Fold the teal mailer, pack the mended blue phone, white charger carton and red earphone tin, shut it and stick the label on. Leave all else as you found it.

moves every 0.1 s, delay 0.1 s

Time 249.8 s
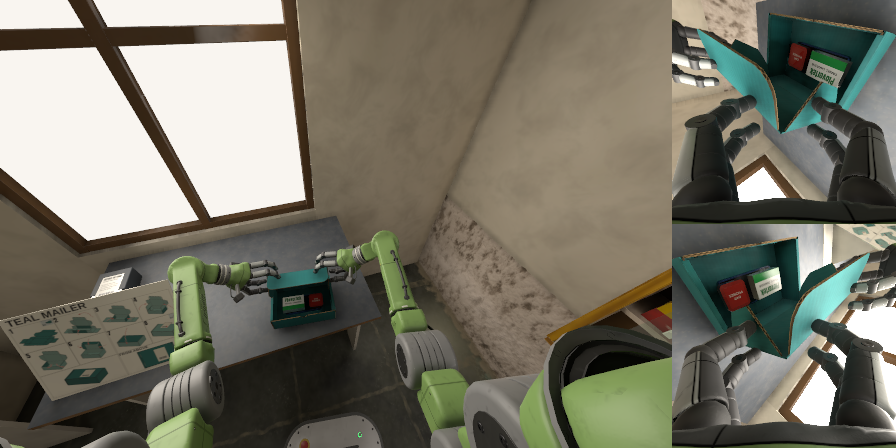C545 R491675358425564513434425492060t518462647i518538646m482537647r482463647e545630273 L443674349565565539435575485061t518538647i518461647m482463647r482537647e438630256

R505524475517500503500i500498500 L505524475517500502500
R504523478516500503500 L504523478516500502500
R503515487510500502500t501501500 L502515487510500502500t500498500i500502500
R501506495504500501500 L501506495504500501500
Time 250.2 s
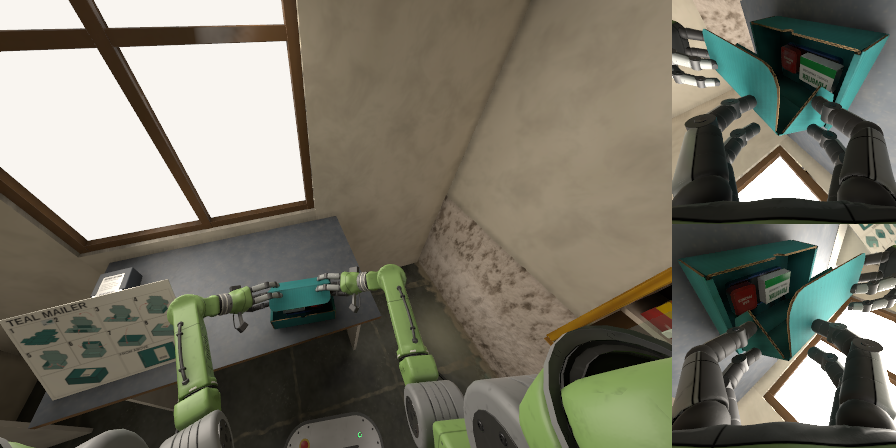C545 R492682350422558526437426476060t518462647i518538646m482537647r482463647e547636257 L444682341563557552433574500060t519538647i518462647m482463647r482537647e444637243

Ri500498501 Li500502500
Li500503500
Lt499499500
Ri500497500
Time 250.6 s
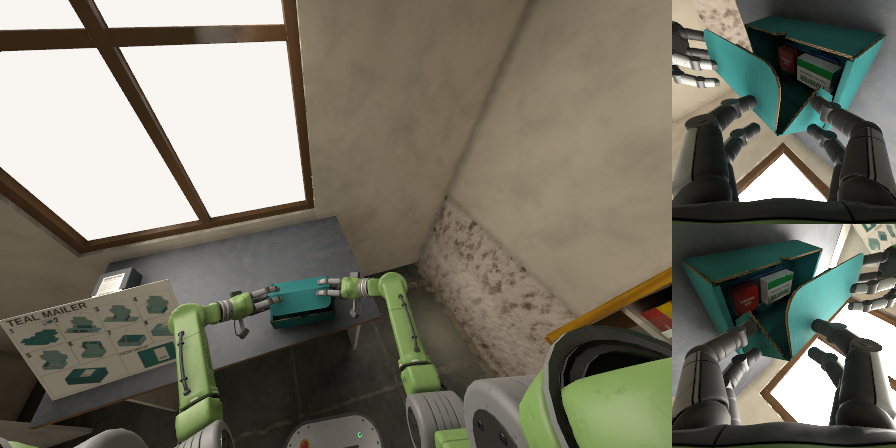C545 R492683349422557526437426475059t519463647i518538647m482537647r482463647e547636257 L444683341563557552433574501059t519537647i518462647m482463647r482537647e445637242

R500500499 L499497501499499500500
L491485509492495500500
L484472516485491501500
Ri500497499 L488472515478487502500i500500501
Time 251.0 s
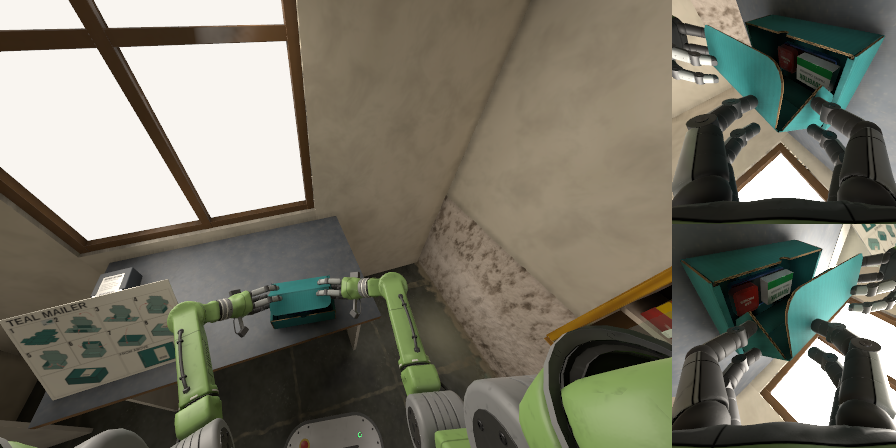C545 R492683349422557526437426475059t519463647i518538647m482537647r482463647e547636257 L441677344559563550433573488057t518537647i518464647m482463647r482537647e442634247

L496479511473483503500t500501500i500499500
L501485508471481503500
L504488506471479504500i500499500
L506490504473478505500i500499500
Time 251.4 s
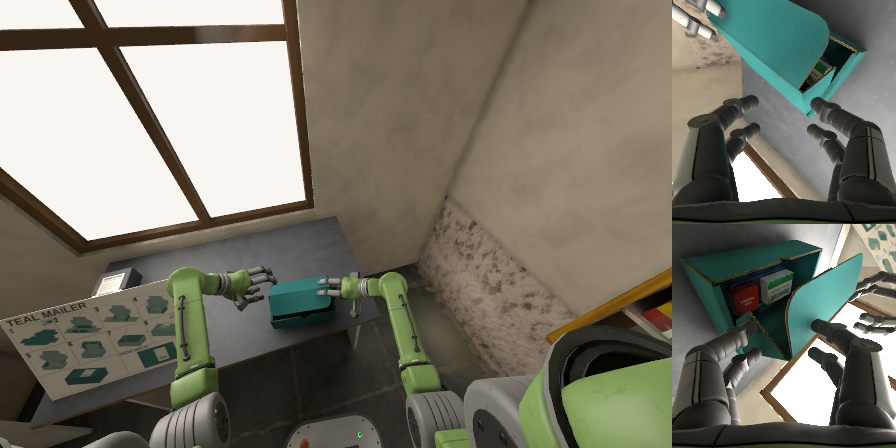C545 R492683349422557526437426476059t519463647i518538647m482537647r482463647e547636257 L440671348545583534440556443058t518537647i518463647m482463647r482537647e441626256

L508492502476476506500
Ri500496500 L511495499479474507500
L515498496482472509500
L519501493485471511500
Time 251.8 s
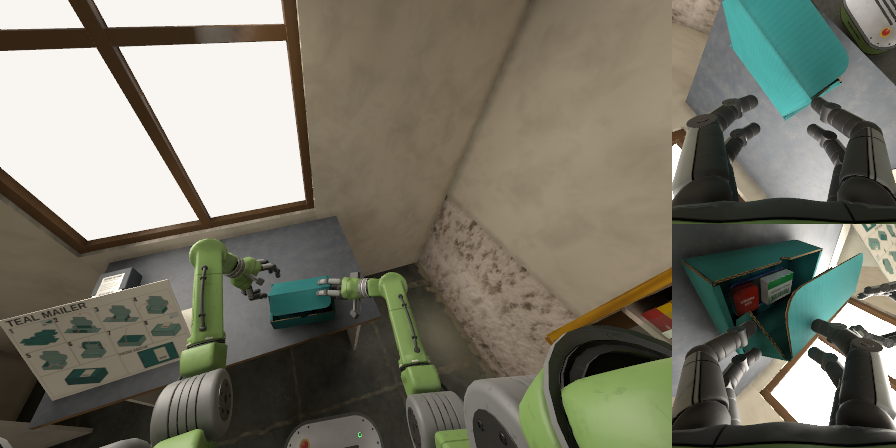C545 R492683349422557526437426476059t519463647i518538647m482537647r482463647e547636256 L443669348529594520460530413059t518537647i518463647m482463647r482537647e444619261

L522503491488470513500
L523506490489471513500
L524508490489473511500e514495510
L527514492488478506500
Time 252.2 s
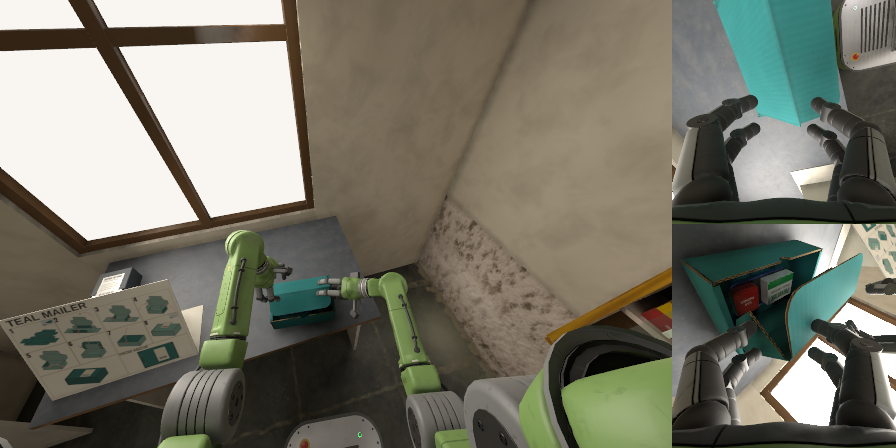C545 R492683349422557527437426476059t519463647i518538647m482537647r482463647e547636257 L451672344504600508498508400059t518537647i518463647m482463647r482537647e450616263

R502499499 L529520492488484502500
R512493497499500500500 L520520490492491500500
R523489497497501500500 L508515488
R531496503490504500500 L502508490
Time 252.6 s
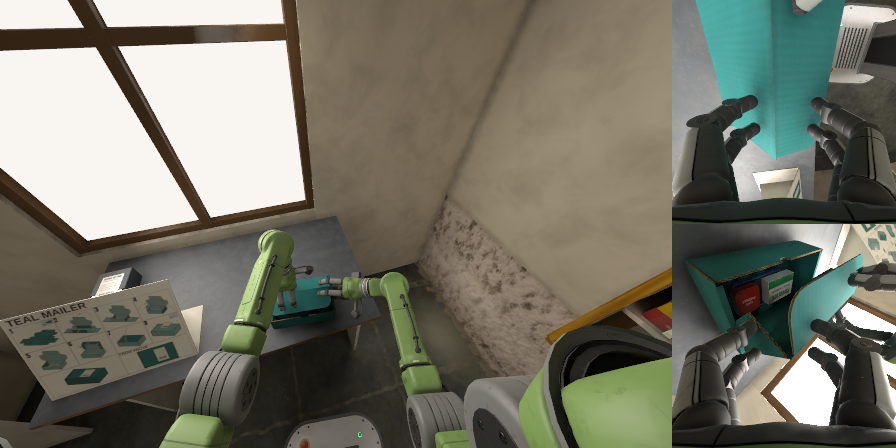C545 R497681348422558526437425478056t519463647i518535647m482537647r482463647e548635255 L461680339500600494518495402059t518537647i518462647m482463647r482538647e453615265

R532506509483509500500i500501500
R521513512476513501500t500499500i500503500
R507515511472515501500
R500515509470517500500 Li500502500m500501500
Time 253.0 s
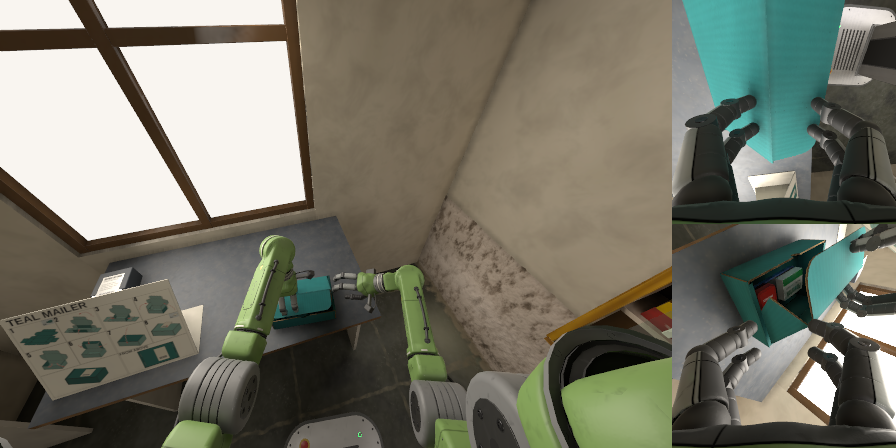C545 R506685353425563520437422508057t519463647i518536647m482537647r482463647e549633265 L461680339500600495518495402060t518537647i518461647m482462647r482538647e453616265

R498515507470517500500
R498516506470517500500 Lm500501500r500499500
R498515506470517500500
R498515506471517500500
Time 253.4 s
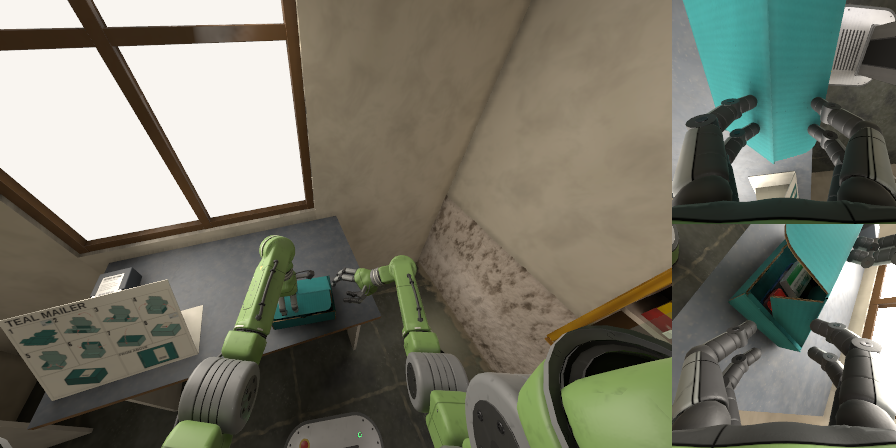C545 R506692355428569508446437555059t519462647i518537647m482537647r482463647e549629277 L461680338501600495518495402060t518537647i518462647m482462647r482538647e453616265

R498516507470517501500 Li500502499
R499516507470517501500
R499515507470516500500
R499515506470516500500 Li500502500
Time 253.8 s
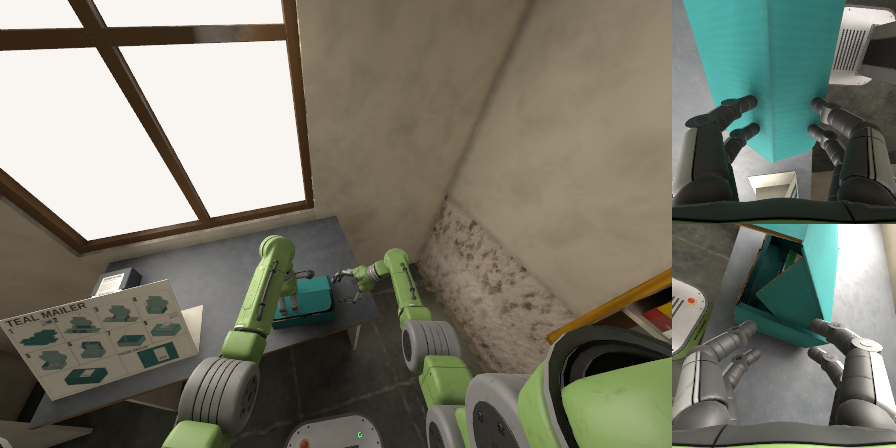C545 R505699358428569495465470589059t519462647i518537647m482537647r482463647e549624293 L461680338500600495518495402059t518537647i518462646m482462647r482538647e453616264

R498514506473516500500 Lr500499500
R499509504484510500500
R500502501495504499500 Lm500501500
Lm500501500
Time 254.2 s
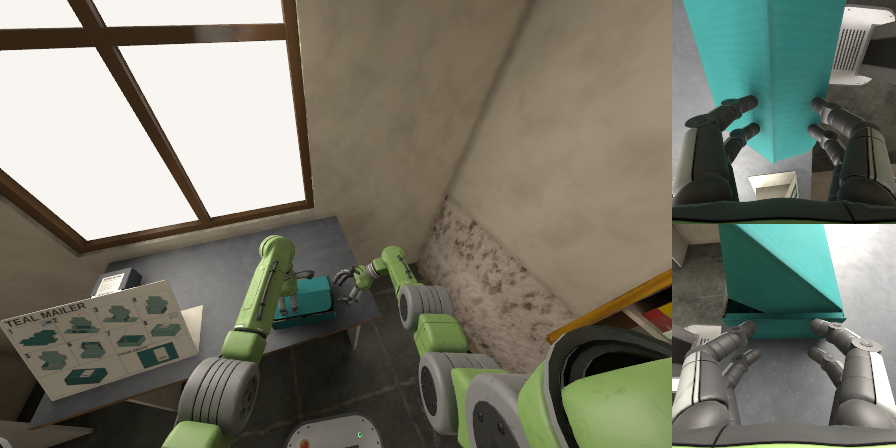C545 R504704360425565486481500598059t519462647i518537647m482537647r482463647e549620304 L461680338500600495518495402059t518537647i518463646m482463647r482538647e453616264

Re499517491 Li500501501r500498500
Re500516493 Lr500499500
hold
hold
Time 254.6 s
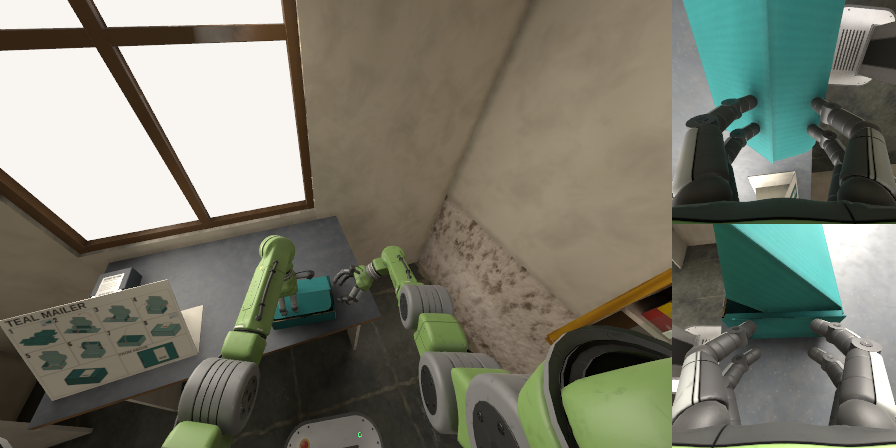C545 R504704360426566486482500598059t519462647i518537647m482537647r482463647e549620304 L461680338501600495518495402059t518537647i518462647m482462647r482537647e453616264

R500498499 Li500502500
R500498499
hold
Lm500499500
Lm500499500
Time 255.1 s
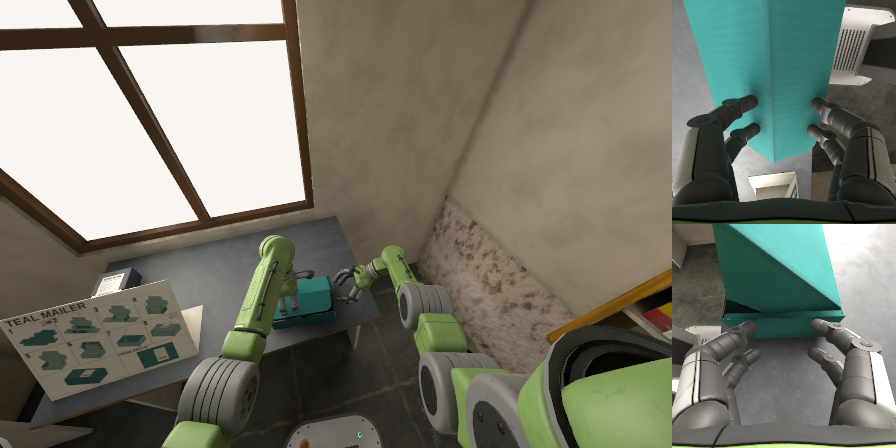C545 R504704360426566486482500598059t519462647i518537647m482537647r482463647e549620304 L461680338501600495518495402059t518537647i518463647m482462647r482537647e453616264

Rt500497501i500504501m500504501r500496501 Lm500499500
Rt500480501i500520501m500520501r500480501 Li500501499m500501500
Rt500458495i500540495m500540495r500456494 Lm500501500
Rt500448484i500553485m500553485r500449486
Rt500459480i500546481m500546481r500455480
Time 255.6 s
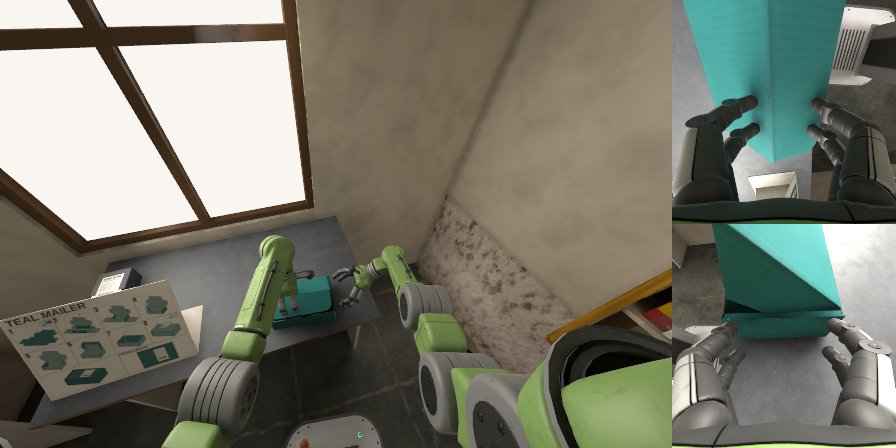C545 R504704360426566486482500598126t519414638i518583640m482583640r482417641e549620304 L461680338501600495518495402059t518537647i518463646m482462647r482537647e453616264

Rt500477486 Li500501500
Rt500490493
Rt500493494 Lr500501500
Rt500499497r500497498
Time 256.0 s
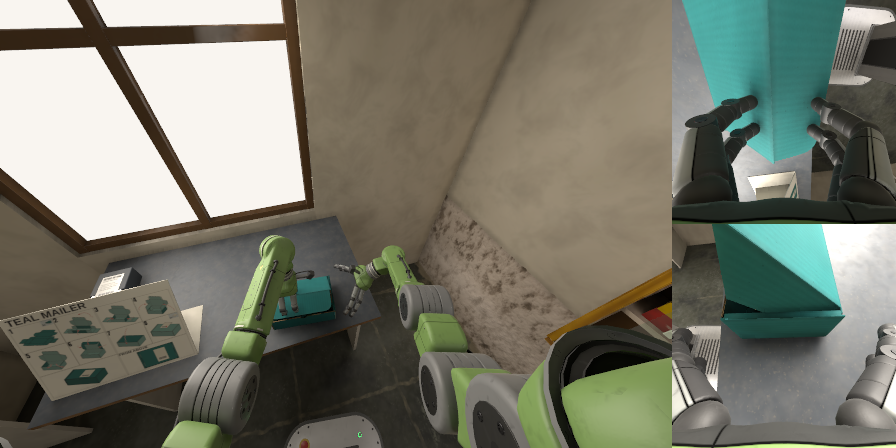C545 R504704360426566486482500598126t519399628i518602629m482602629r482400630e549620304 L461680338500600495518495402059t518537647i518463646m482462647r482537647e453616264

hold
R492503497500499500500 Li500501501
R479511495500498500500
R470517493
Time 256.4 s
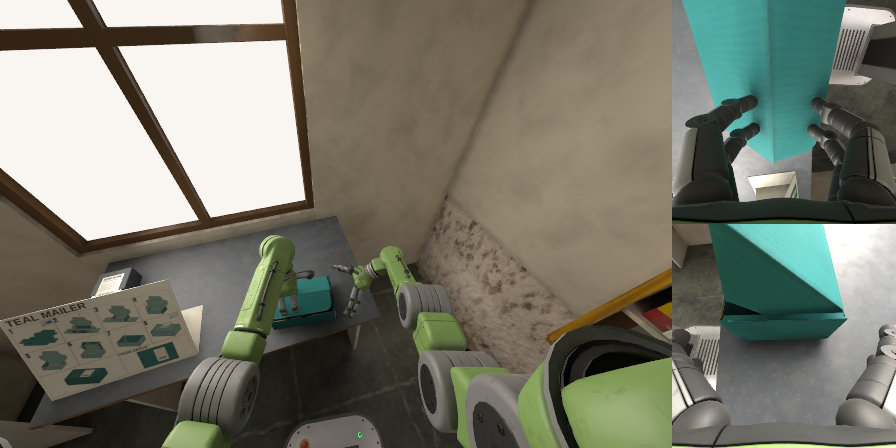C545 R500706359426566485480500598126t519400627i518602629m482602629r482398628e547621305 L461680338500600495518495402059t518537647i518462647m482462647r482538647e453616264

R469517493
R477512494 Li500501500r500499500
R489505496e495513495
Re499511494 L500500498
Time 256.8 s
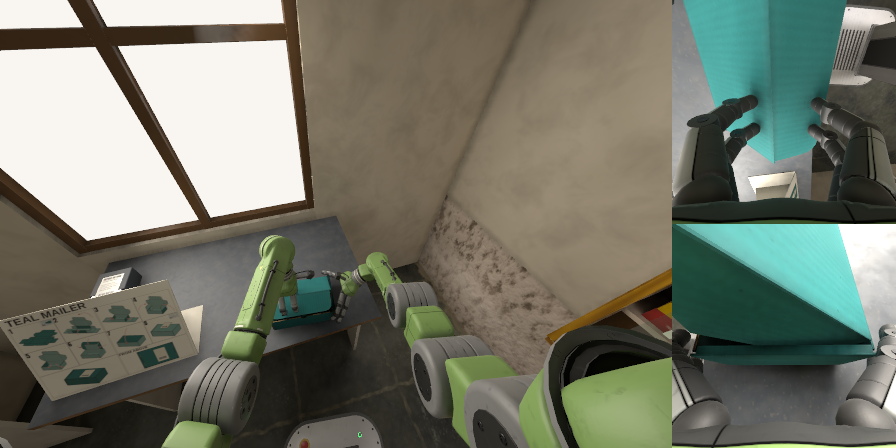C545 R491712357426566485480500598126t519400627i518602629m482602629r482398628e543623305 L461680338501600495518495402059t518537647i518463647m482463647r482538647e454616264

R500499498
hold
hold
R500499499t500506505i500494503m500495503r500506503 Li500501499
Rr500506503
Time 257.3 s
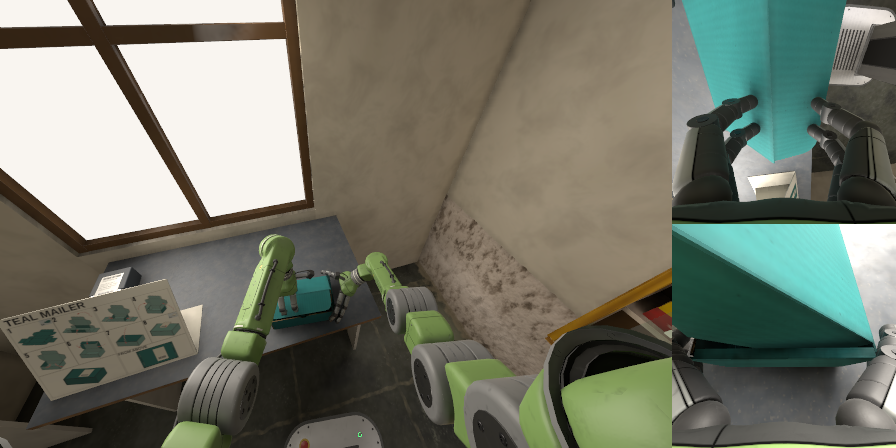C545 R491711357426566485480500598126t519400627i518602629m482602629r482398629e543624304 L461680338501600495518495402059t518537647i518463647m482463647r482538647e453616264

Rt500505505i500495503m500495503r500506503
Rt500504504i500494503m500495503r500506503
Rt500499499i500501500m500494503r500506504
Rm500495503r500506504
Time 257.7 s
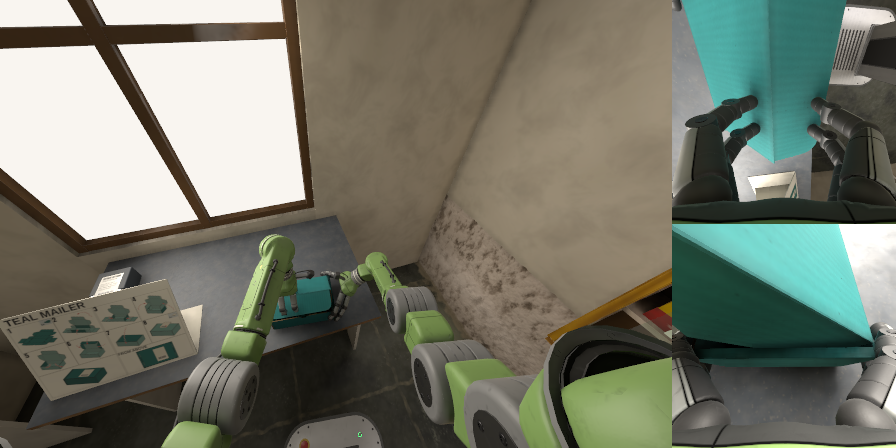C545 R491711358426566485480500598126t519405633i518594634m482594634r482409635e543624305 L461680338500600495518495402059t518537647i518463646m482463647r482538647e453616264

Ri500502499m500495503
Rm500495504r500504503
Ri500501500m500495504r500499500 Li500500501
Rm500495503
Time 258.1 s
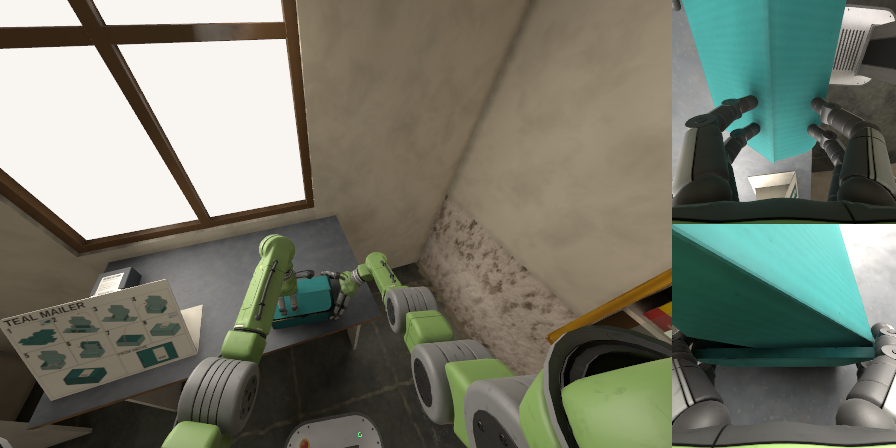C545 R491711357426566485480500598126t519404631i518596632m482589637r482412638e543624305 L461680338501600495518495402059t518537647i518463646m482463647r482538647e453616264

Ri500499501m500498501r500502501
Rt500506504i500489506m500490505r500512506
Rt500511507i500481510m500480508r500522509
Rt500515508i500476512m500473510r500528510
Rt500511506i500481509r500528510 L506499500
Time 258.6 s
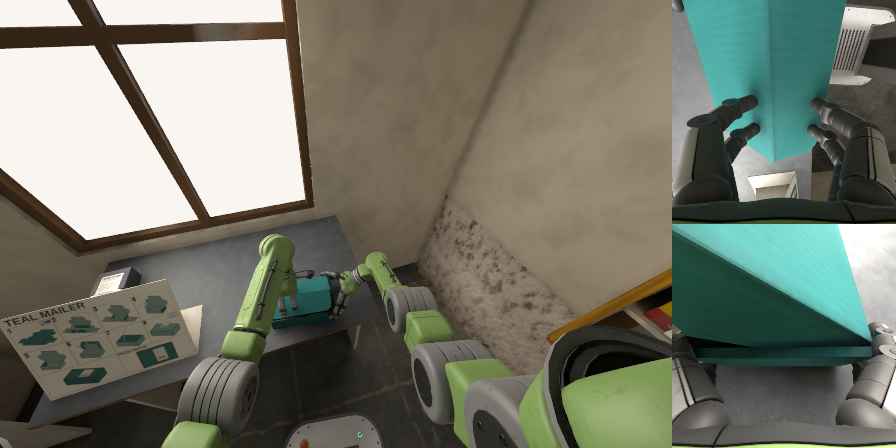C545 R491711358426566485480500598126t519411635i518589637m482584640r482414638e543624305 L461680338500600495518495402059t518537647i518463647m482463647r482538647e453616264

Ri500484508m500475509r500528510 L516497503499499499500
Rt499505503r500527510 L523496505498498499500
Ri500486507m500475508 L526495505497499499500
L521498503502499500500
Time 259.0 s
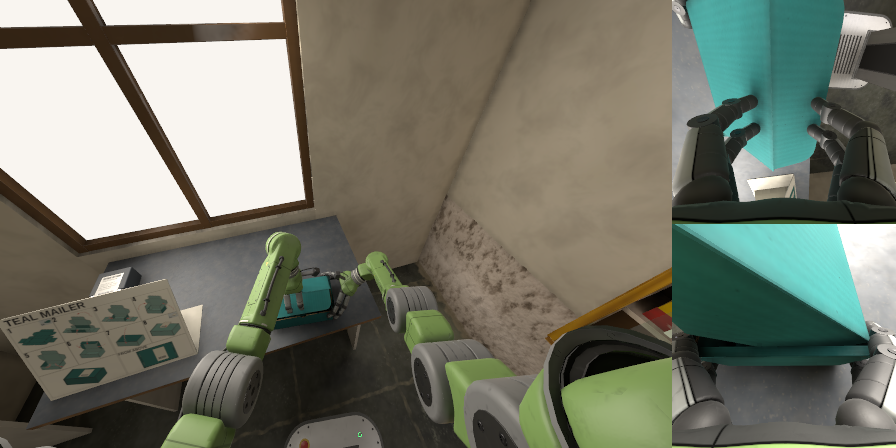C545 R491711358426566485480500598126t519412636i518587638m482583640r482414638e543624305 L468679340501600493519492402059t518537647i518463647m482463647r482538647e456613269

Ri500487507r500528510 L510503500511499502500
L502506498517500503500
L499506498517500503500
L498506500515500503500
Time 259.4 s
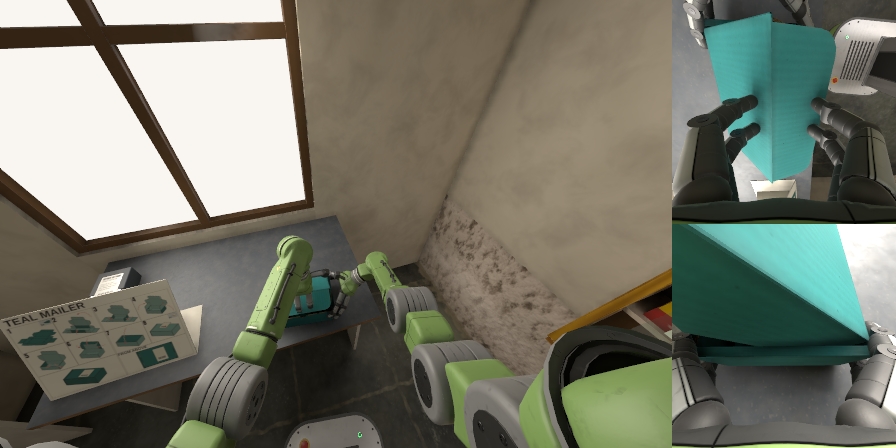C545 R491711358426566485480500598126t519412636i518587638m482582640r482413638e542624305 L472680341498600508520509402059t518537647i518463647m482463647r482537646e456619259

Ri500487506r500530511 L498507503513500502500
L498508504510501502500
L498508505508501502500
Rt499505503i500489506r500531511 L498507507505500501500t501500500
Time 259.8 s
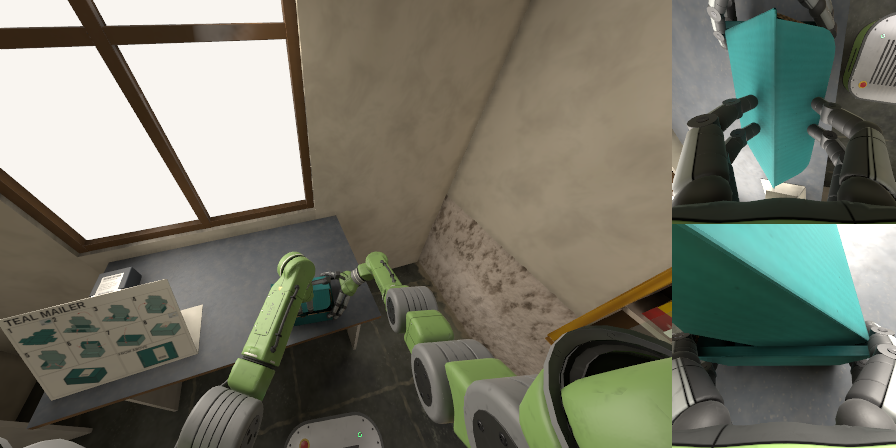C545 R491711358426566485480500598126t519412636i518587638m482582640r482413638e542624305 L472683343495597525519525405059t518538647i518463647m482463647r482538646e455623253

L497507508
L497507510498500499500t501499500
L497508511495500499500
L498505508496500499500t500498500
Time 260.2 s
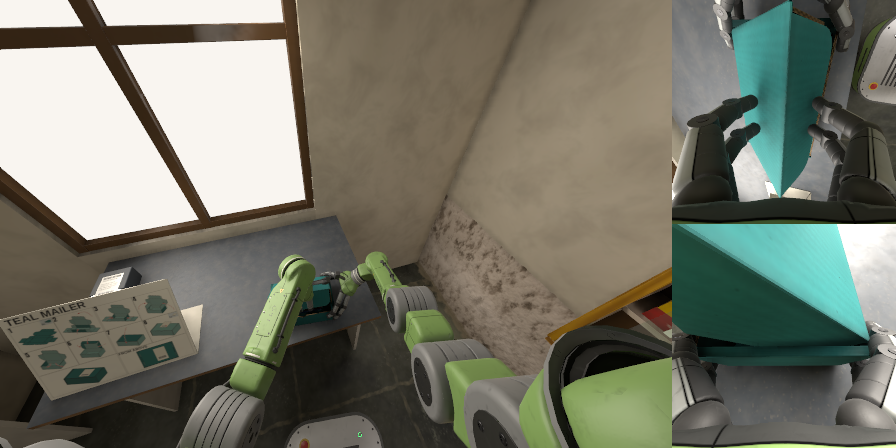C545 R491711358426566485480500598126t519412636i518587637m482582640r482414638e542624305 L471686347495597524519525405060t519539647i518463647m482463647r482538646e456623258

Rt499504502i500489506r500532511 L499502504
hold
hold
Rm500475509r500533511 L500506496504500501500t499497500r500498500
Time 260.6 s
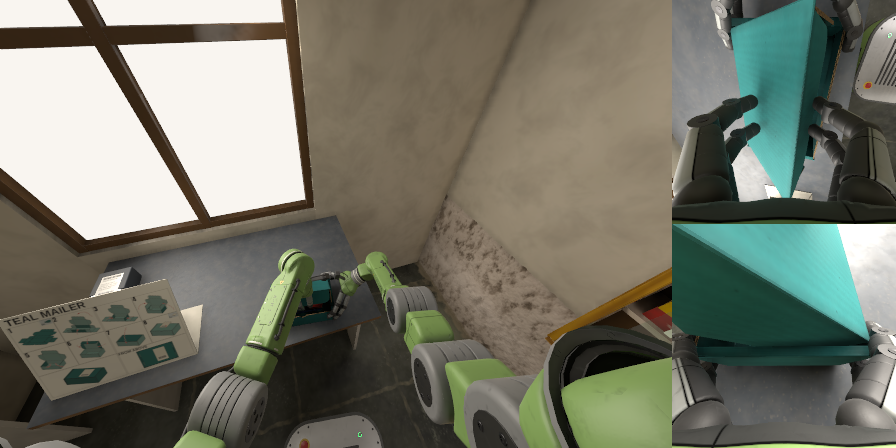C545 R491711358426566485480500598126t519412635i518588637m482582640r482414638e543624305 L471686348496598522519522404060t519539647i518463647m482463647r482538646e456622260

Ri500489506r500534511 L500510492508501502500
Rt500503502i500490505 L500512490511501502500
L500512491511501502500t500498500
Rm500474509 L500513492510501502500i500501499
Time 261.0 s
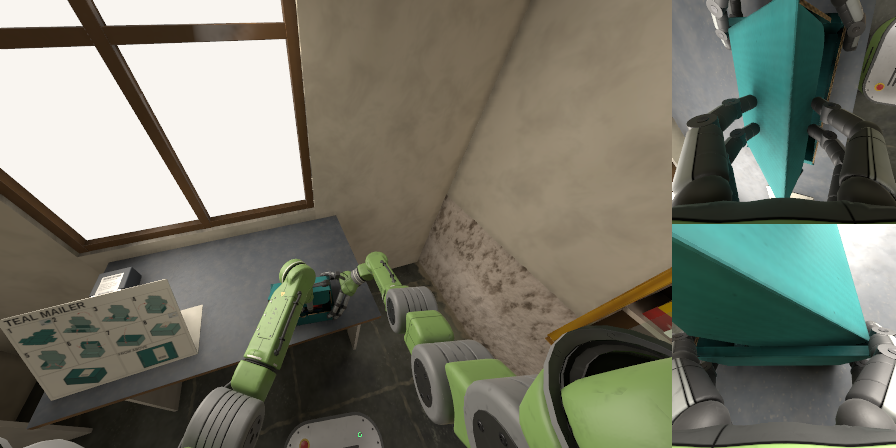C545 R491711358426566485480500598126t519412635i518588637m482583640r482414638e542624305 L471690346494594533518533407060t518537647i518462647m482462647r482537646e455627250

Rr500535511 L500511494510500502500m500501500
Ri500491505 L500510495509500502500
L500508495507500501500r500499501
Rr500536512 L500505495500500500500i500502500
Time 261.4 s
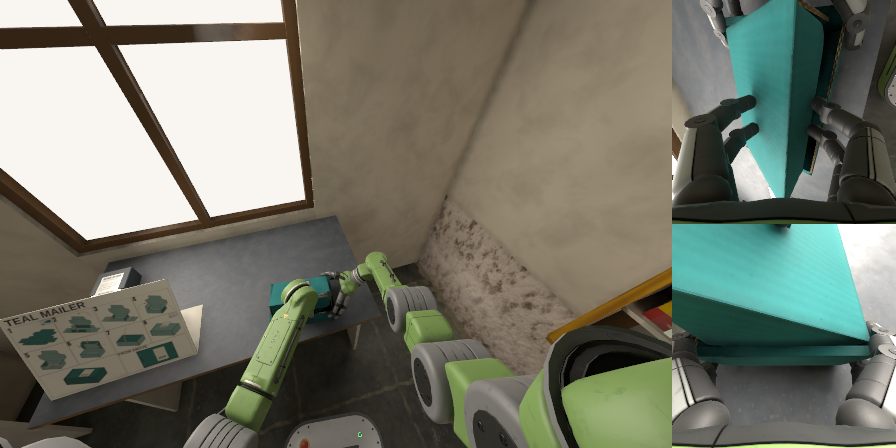C545 R491711358426566485480500598126t519412635i518588637m482583640r482414638e542624305 L471694344491589545516546413060t518537647i518461646m482461647r482537647e453630243

L500503494493500499500m500502500
L500501495488500498500i500504500
Rt499502501i500491505m500473509 L500501494485500497500m500505500
Rr500537511 L500503493482500497500t500496500r500494499
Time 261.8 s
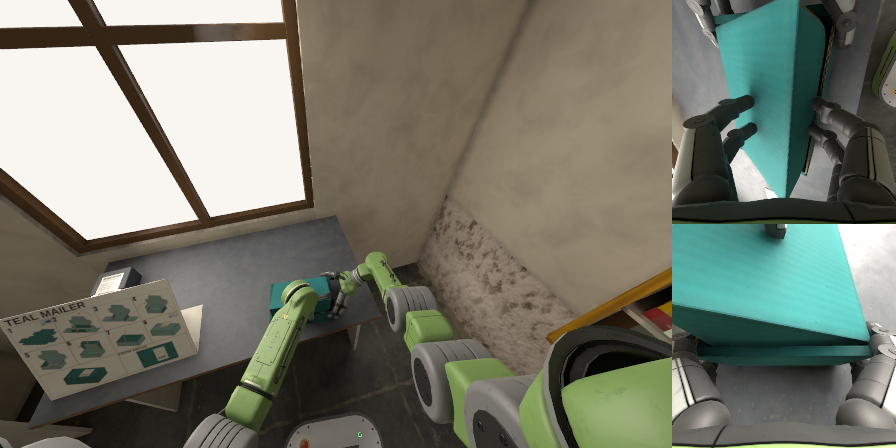C545 R491711358426566485480500598126t519412635i518588637m482583640r482414639e542624305 L472695342493594535517535408063t518538647i518459647m482459647r482538648e454628248

Ri500492505 L500507491481500497500t500494499i500510499m500510499r500490498
L501507494482500497500t500502500i500504500m500504500r500501499
L501507496483500497500
L500506498485500497500
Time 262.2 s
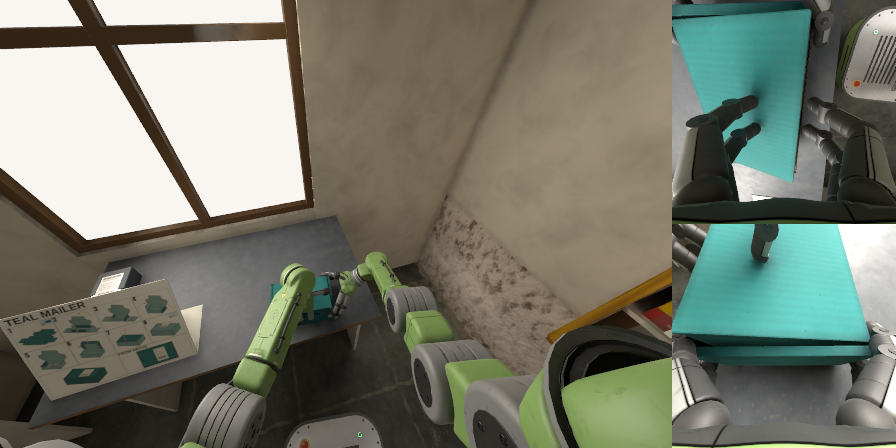C545 R491711358426566485480500598126t519412635i518589637m482583640r482414639e543624305 L472698339498600510518510402055t518535646i518464646m482464647r482533646e456624261

Ri500491505 L499505499488500497500
L499503499493500498500
hold
Rt499503502i500492505m500472509 L500501499i500499500m500501500
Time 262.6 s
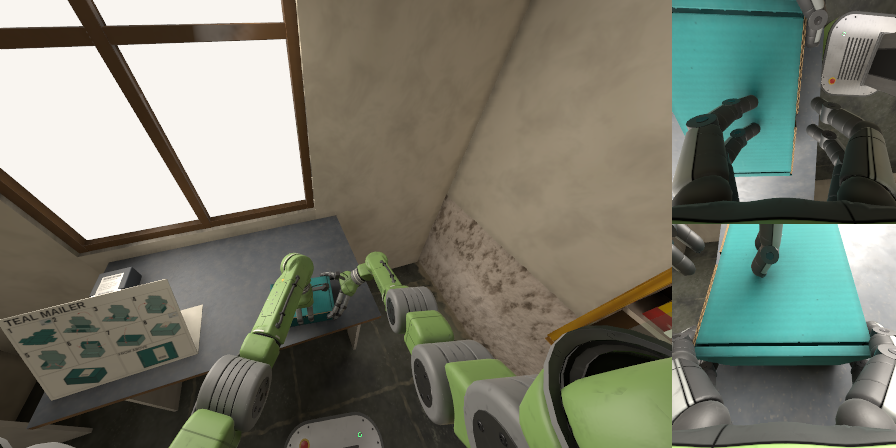C545 R491711358426566485480500598126t519411634i518589637m482583640r482414639e542624305 L472699338501600495518495402058t518537647i518463647m482463647r482537646e457622267

Ri500492504 Lm500501500
Lm500501500
hold
Rt500502501i500495503m500479508r500527510 Lm500501500
Rt500501500i500499501m500493503r500509504
Rt500499500i500501500m500501500r500499500
Rt500499499i500501499m500501499r500499499
Rt500498499i500501499m500501499r500499499 Li500498500
R500499499t500498498i500502499m500501499r500499499
